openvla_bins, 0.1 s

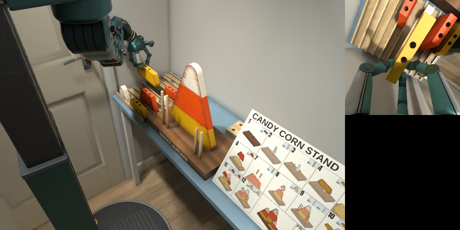R -157 -246 1311, 19 82 55, -80 45 -40, 24, tips 0 -28 153, 14 8 149, -14 8 149. Base. Camera 780, -2 -78 -63

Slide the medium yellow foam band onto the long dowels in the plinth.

128 122 123 128 128 128 16 128 128 128 128 128 128 128 128 128 128 128 128
